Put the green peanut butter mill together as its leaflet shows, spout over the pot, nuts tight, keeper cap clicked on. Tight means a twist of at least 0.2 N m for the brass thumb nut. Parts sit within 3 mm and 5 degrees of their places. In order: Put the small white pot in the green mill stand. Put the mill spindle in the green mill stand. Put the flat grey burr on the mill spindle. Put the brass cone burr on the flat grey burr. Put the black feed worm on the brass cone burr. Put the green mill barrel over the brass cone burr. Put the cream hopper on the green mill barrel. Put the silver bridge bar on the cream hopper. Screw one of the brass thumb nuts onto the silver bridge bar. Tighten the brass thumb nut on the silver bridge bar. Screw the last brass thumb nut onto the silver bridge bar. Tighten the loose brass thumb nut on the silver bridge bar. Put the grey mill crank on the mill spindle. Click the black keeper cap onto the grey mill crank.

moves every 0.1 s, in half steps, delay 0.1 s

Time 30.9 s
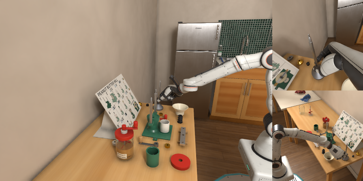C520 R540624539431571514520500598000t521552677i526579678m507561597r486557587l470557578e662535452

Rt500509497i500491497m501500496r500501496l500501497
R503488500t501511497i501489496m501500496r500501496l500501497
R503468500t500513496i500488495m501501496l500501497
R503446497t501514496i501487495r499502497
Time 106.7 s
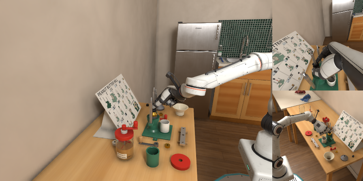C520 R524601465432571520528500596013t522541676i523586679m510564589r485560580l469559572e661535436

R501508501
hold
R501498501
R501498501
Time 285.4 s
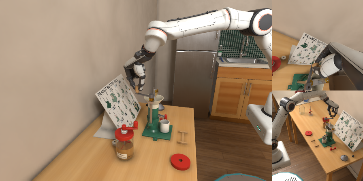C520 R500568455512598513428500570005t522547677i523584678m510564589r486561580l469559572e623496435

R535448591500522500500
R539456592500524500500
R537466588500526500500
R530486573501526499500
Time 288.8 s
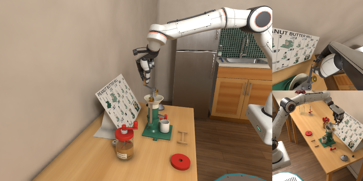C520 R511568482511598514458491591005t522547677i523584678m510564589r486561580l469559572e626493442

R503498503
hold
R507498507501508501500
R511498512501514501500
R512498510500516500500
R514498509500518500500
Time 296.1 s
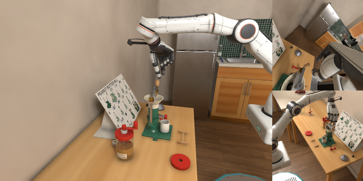C520 R534560483517598501547491588019t522538677i521596678m509561605r486557593l469555584e615505444

hold
R499498523t500498500i500501500
R494496546500502503500
R490502572500502506500
R488512587501500507500
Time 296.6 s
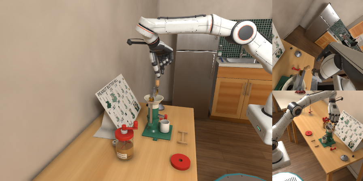C520 R533560488517599501548491587021t522537677i522596679m509562605r486557594l469555584e614506446

R488534590500498508500
R487552586500496508500
R487568577500494508500
R487574569500494508500
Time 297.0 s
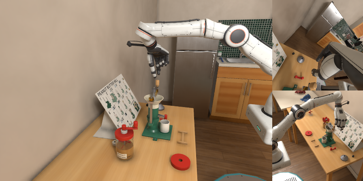C520 R530567506513599500547494588021t522536677i522597679m509562605r486557594l469555584e612510454

R489578565501494510500
R490580563501494510500
R490580560501494510500
R489582562501494510500
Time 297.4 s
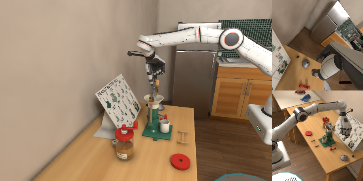C520 R527585521509600500543497590021t522536677i522597679m509562605r486557594l469555584e611514461

R489582562501496510500
R489584562501498507500
R489582562501498507500
R489582562501496507500
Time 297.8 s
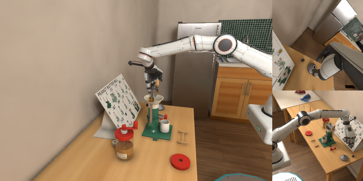C520 R524603535504600500541499591021t522536677i522597679m509562605r486557594l469555584e609522467

R489578559
R491572552501496504500
R491558541501496504500
R493536528
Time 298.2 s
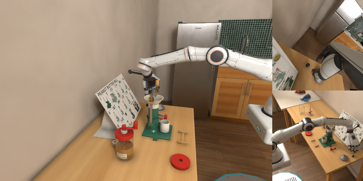C520 R522621548502600499538500592021t522536677i522597679m509562605r486557594l469555584e605536474

R498516513
R500504503
hold
hold
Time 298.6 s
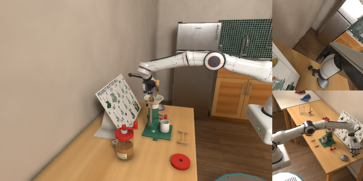C520 R521626552501600500538500593021t522536677i522597679m509562605r486557594l469555584e605541476

hold
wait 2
R502498496
hold
hold
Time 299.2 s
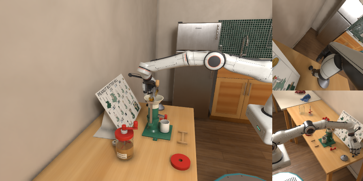C520 R521626551501600500538500593021t522536677i522597679m509562605r486557594l469555584e605541476

hold
R500510497
R500524497500498503500
R502536496
R502536496
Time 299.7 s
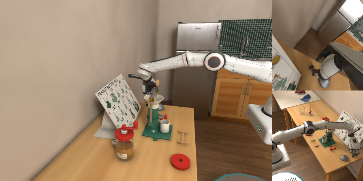C520 R520629551500600500537500593021t522536677i522597679m509562605r486557594l469555584e605542476

R500534497
R500524500
R503510500
hold
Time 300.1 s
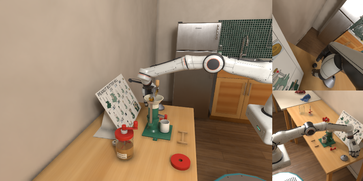C520 R520636551500600500537500593021t522536677i522597679m509562605r486557594l469555584e604545476

hold
hold
hold
R501502499
R501504499
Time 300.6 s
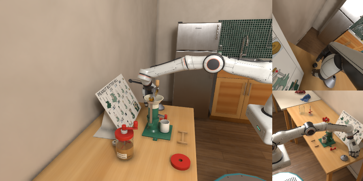C520 R520636551500600500537500593021t522536677i522597679m509562605r486557594l469555584e604545476

R501504499
R501504499
R503506500
R503506500
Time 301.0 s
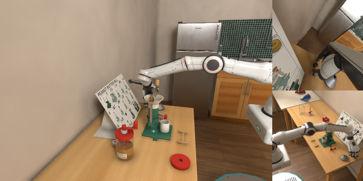C520 R520638551500600500537500593021t522536677i522597679m509562605r486557594l469555584e604546476

R501498499
Ri500501500
hold
hold
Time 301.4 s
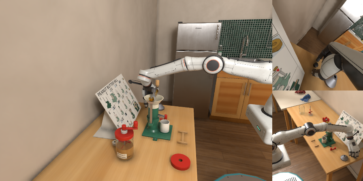C520 R520638551500600500537500593021t522536677i522597678m509562605r486557594l469555584e604546476

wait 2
Rt500506500i500495500
hold
Rt500506500i500494500
Rt500505500i500494500
Rt499505500i500494500
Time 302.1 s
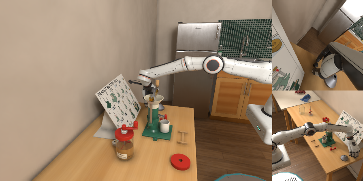C520 R520638551500600500537500593013t522542677i522592678m509562605r486557594l469555584e604546476

Rt499505500i500493500
Rt500505500i501493500
Rt500502499i500497499
Rt501505498i501494498m500500499r500500499l501500499
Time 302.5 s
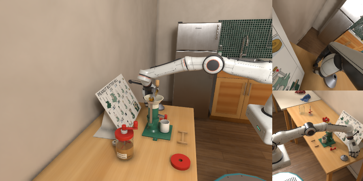C520 R520638551500600500537500593006t521546677i522587679m509562605r486557594l469555584e604546476

Rt501509497i501491497m500500495r500500496l501501496
Rt501511497i501489497
Rm500500495r500500496l501501496
Rt501511497m500500496r500500496l501501497
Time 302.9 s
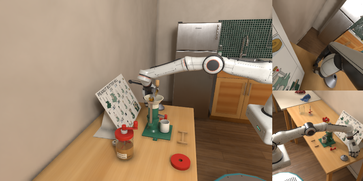C520 R520638551500600500537500593005t521547677i522585678m509562601r486557590l470556581e604546476

Ri502490497m500500496r500500496l501501497
Rm500500496r500501496l500501497
R503490500m500500496r500501496l500501497
R504472499m500500496r500501496l500501497
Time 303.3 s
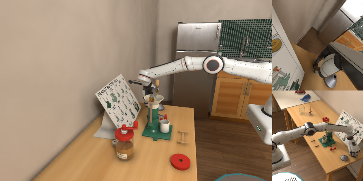C520 R520638551500600500537500593005t521547677i522585679m509562597r486558586l470558577e604546476

R502450493m500500496r499501496l500501497
R501428477500498500500m500500496
R503420462m500501497r499502498l500501498
R502412449500496500500
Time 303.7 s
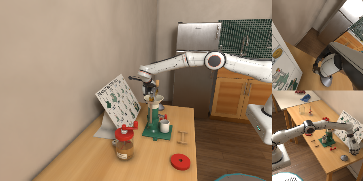C520 R520629549499600500536500593005t521547677i523585679m509563591r486559581l469559573e605539475

R502412443500496500500
R502412441499496499500
R503412438
R503414435
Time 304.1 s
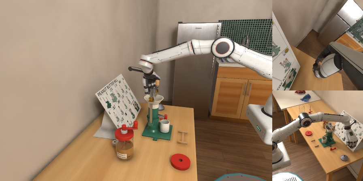C520 R520610537499600500533500594005t521547677i523585679m509564590r485560580l469560572e609522468

R501416434499502499500
R503422432499506499500
R503426429500510500500
R500426424500514500500
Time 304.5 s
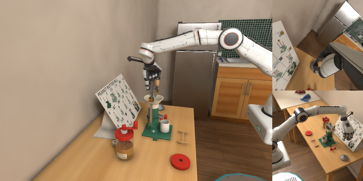C520 R520592523499600500535500594005t521547677i523585679m509564590r485560580l469560572e612512461

R500428421499516499500
R503434421497518497500
R505434420497518497500
R505434420497516497500
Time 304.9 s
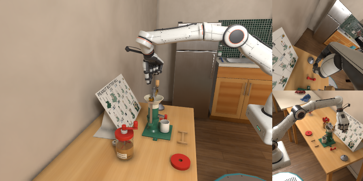C520 R519576506498600501545500589005t521547677i523585679m509564590r485560580l469560572e612510454

R506436418499512496500
R509440415499508496500
R514450411497508497500
R516460409497508497500
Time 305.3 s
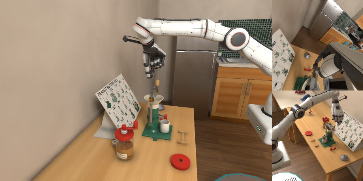C520 R520562488499600501553500585005t521547677i523585679m509564590r485560580l469560572e609513447

R515482410497510497500
R515516421499514499500
R514544444499514499500
R511548474
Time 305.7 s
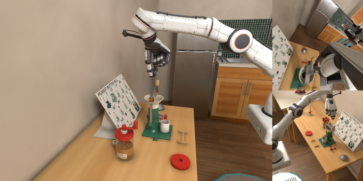C520 R522558469499600501560500580005t521547677i523585679m509564590r485560580l469560572e608514439

R507536496
R506518503
hold
hold
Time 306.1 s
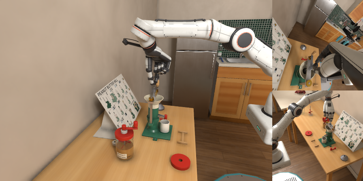C520 R523566466500600500563500578005t521547677i523585679m509564590r485560580l469560572e609513438

hold
hold
Rt502510498m500501499r500501499
hold
R504498504
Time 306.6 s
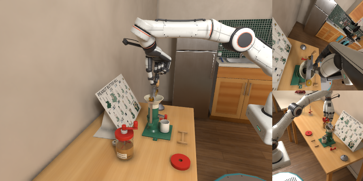C520 R523566465500600500563500578006t522547677i523585679m509564589r486560580l469560572e609513438

R505498506
hold
hold
R503504500
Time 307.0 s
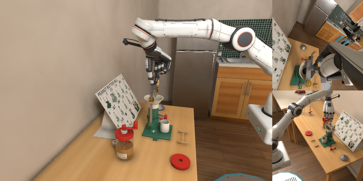C520 R523566466500600500563500578006t522547677i523585679m509565589r486561579l469560572e609512439

R503510500
R504514502
R504510502
R503504503501500501500
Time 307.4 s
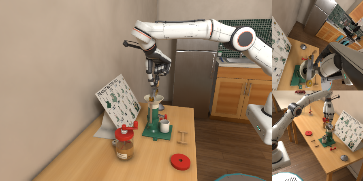C520 R523568466500600500563500578006t522547677i523585679m509565589r486561579l469560572e610512438

hold
hold
hold
R504500502
R504502502
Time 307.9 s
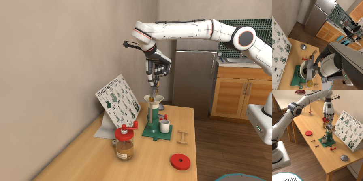C520 R523569466500600501563500578006t522547677i523585679m509565589r486561579l469560572e610511438

R503504500
R503504500
R503504500
R503502503
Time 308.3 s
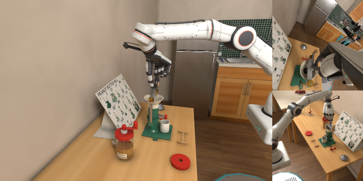C520 R523570466500600501563500578006t522547677i523585679m509565589r486561579l469560572e610511438

R503502503
R503504503
R504498502
hold
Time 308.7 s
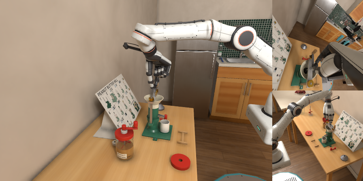C520 R523571466499600501563500578006t522547677i523585678m509565589r486561579l469560572e610511438

hold
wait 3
R501494501499500501500
R501492501
R503492503
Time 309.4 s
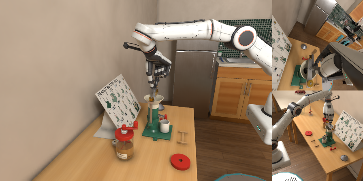C520 R523570466499600500563500578006t522547677i523585678m509565589r486561579l469560572e610511438

hold
hold
hold
R503500500
R503502500
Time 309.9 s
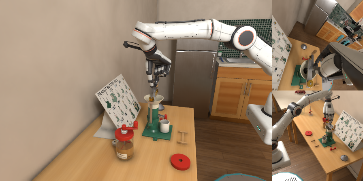C520 R523569466499600500563501578006t522547677i523585678m509565589r486561579l469560572e610511439

R503504500
R504504502
R504504502
R504502502
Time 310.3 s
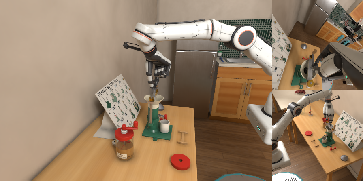C520 R523571466499600500563500578006t522547677i523585678m509565589r486561579l469560572e610511438

R503504503
R503504503
R501504501
R503502500
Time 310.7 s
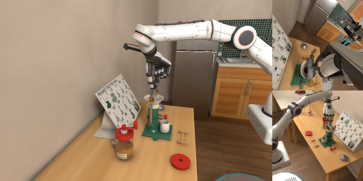C520 R523572466499600500563501578006t522547677i523585678m509565589r486561579l469560572e610511439

R504502502
R504504502
R501498501
hold
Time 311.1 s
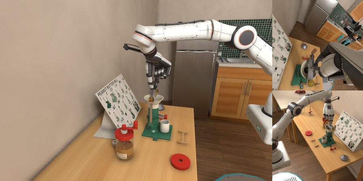C520 R523572466499600500563501578006t522547677i523585678m509565589r486561579l469560572e610511438

hold
R504498502
hold
hold
Rt501514496i501488496m500499500l500500501
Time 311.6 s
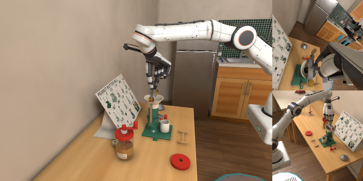C520 R523572466499600500563501578006t522547677i523585678m509565589r486561579l469560572e610511438

Rt502520494i502483494
R504500502i503482494
R504504502t502521494i503481494l501500500
hold
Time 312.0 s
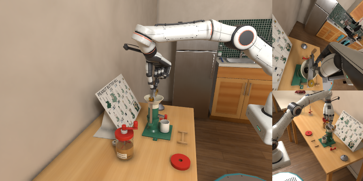C520 R523572466499600500563501578005t522547677i523584678m509564589r486561579l468560573e610511438

R503506503
R503510503
R504512502
R504512502
